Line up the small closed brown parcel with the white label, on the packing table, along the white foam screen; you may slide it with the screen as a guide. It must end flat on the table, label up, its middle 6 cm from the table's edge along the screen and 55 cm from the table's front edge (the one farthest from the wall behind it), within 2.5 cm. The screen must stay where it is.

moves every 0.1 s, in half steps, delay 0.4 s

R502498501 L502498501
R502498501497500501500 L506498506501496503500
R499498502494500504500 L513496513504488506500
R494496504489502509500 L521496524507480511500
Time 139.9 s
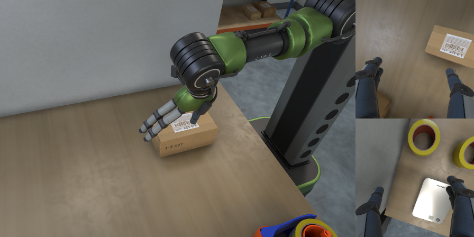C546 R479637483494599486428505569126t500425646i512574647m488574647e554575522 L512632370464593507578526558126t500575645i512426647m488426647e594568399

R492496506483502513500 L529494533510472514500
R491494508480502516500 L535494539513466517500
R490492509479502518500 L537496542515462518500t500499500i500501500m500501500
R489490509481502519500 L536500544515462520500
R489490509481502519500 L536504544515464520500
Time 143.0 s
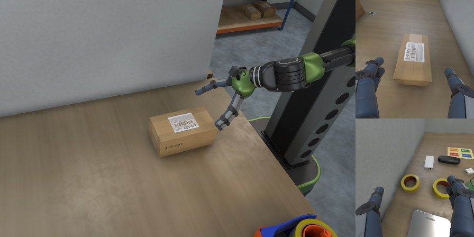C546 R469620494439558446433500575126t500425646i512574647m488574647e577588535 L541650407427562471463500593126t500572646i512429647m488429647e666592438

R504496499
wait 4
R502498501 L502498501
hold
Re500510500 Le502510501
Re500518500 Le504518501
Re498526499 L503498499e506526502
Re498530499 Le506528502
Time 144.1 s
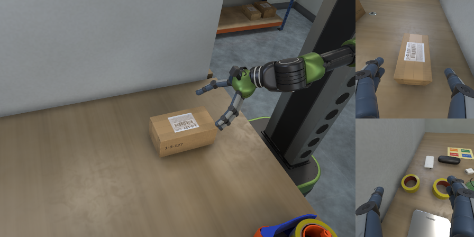C546 R469619494439558446433500575126t500425646i512574647m488574647e578588535 L542650407427562471463500593126t500572646i512429647m488429647e666592438

R502496501e496532499 L501496498e506532502
Re496538501 Le506538502
Re494542500 Le508542503
Re494546500 L502498501e508546503
R503496499e492548499 Le508548503
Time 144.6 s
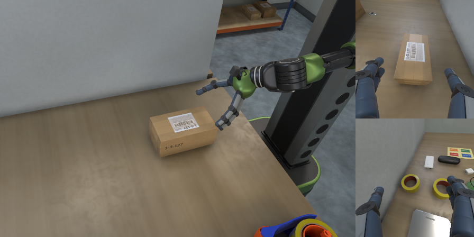C546 R469619494439558446433500575126t500425646i512574647m488574647e577593535 L542650407427562471463500593126t500572646i512429647m488429647e667597438

Re492548499 Le506550502
Re489548501 Le504552501
Re487548500 Le502552501
Re487548500 Le502552501
Re485546499 Le500552500
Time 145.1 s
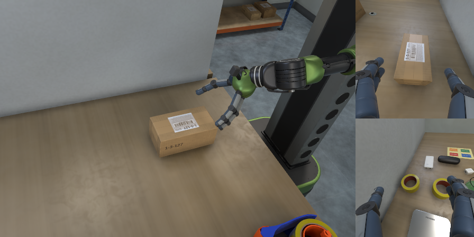C546 R469619494439558446434500575126t500425646i512574647m488574647e576603535 L542650407427562471463500593126t500572646i512429647m488429647e669607439

Re485546501 Le498552499
Re485546501 Le498552499
Re483544501 Le496554499
R502500501e483544501 Le494554498
Re481544500 Le494554498
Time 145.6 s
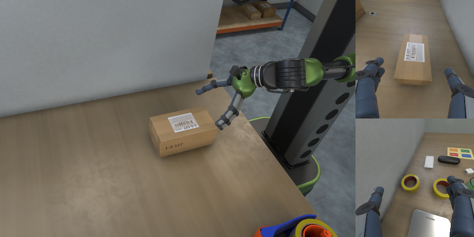C546 R469619494439558446434500575126t500425646i512574647m488574647e574613535 L542650407427562471463500593126t500572646i512429647m488429647e669618439

Re483538501 Le492548497
Re485532499 L502500501e494540498
Re487524500 Le494530498
Re492518499 Le496524499
hold
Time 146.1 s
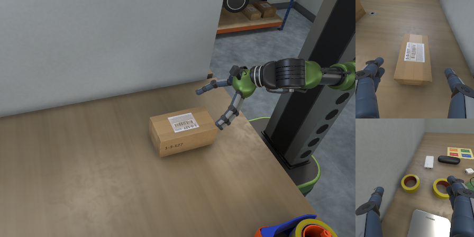C546 R469619494439558446434500575126t500425646i512574647m488574647e570622535 L542650407427562471463500593126t500572646i512429647m488429647e668629438

R503500499e496510501 Le496512499
hold
hold
hold
hold
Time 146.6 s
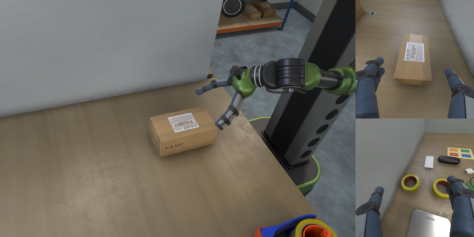C546 R469619494439558446434500575126t500425646i512574647m488574647e568626535 L542650407427562471463500593126t500572646i512429647m488429647e667634438

L497514497499498504500
L491528495497498508500
L485546493497500509500
L482556492497500508500
L484558490
L487552494t500496500i500503500m500503500
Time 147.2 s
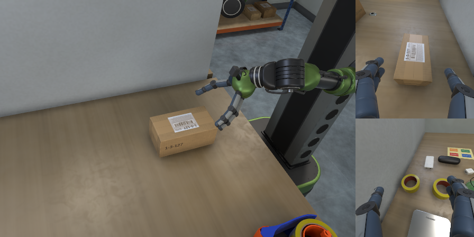C546 R469619494439558446433500575126t500425646i512574647m488574647e568627535 L541652407426560470463500593126t500572646i512429647m488429647e668634438

L491540495t500494502i500504501m500504501
R502498501 L494528498t500497500i500503500m500503500
Lt500494501i500505501m500505501
L500506500t500486502i500511502m500511502
Lt500498500i500502500m500502500
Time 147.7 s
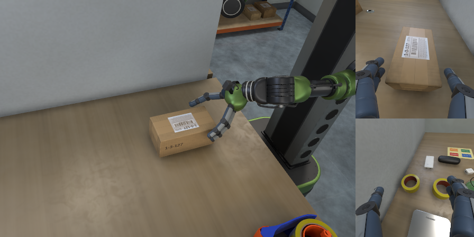C546 R469619494439558446433500575126t500425646i512574647m488574647e568627535 L537663405424558470463500593120t500569646i512432647m488432647e667635438

Lt500501499i500500499m500500499
Lt500507498i500506498m500506498
Li500508499m500508499
Li500510499m500510499
Lt500496500i500499500m500499500
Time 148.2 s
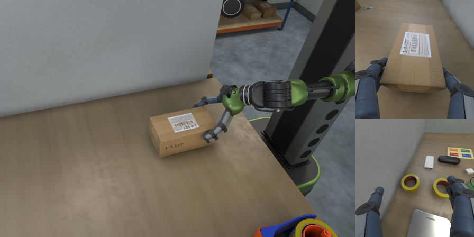C546 R469619494439558446433500575126t500425646i512574647m488574647e568627535 L537665405424558470463500593107t500562647i512438648m488438648e666635438

Lt500487502i500503502m500503502
Lt500476502i500510502m500510502
Lt500474501i500517501m500517501
Lt500479501i500518501m500518501
L503500499t500478499i500522499m500523499
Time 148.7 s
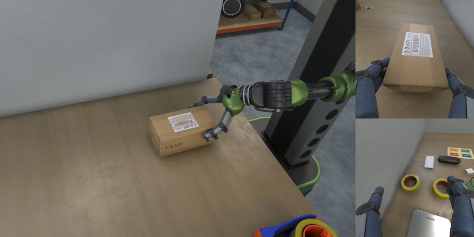C546 R469619494439558446433500575126t500425646i512574647m488574647e568627535 L537665405424558470463500593102t500562646i512443647m488443647e666635438

Li500523499
Li500522499
Lt500477500i500520500m500520500
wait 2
L485494506
L467490510500502500500
L440490516
L420494519499504502500
L401496524
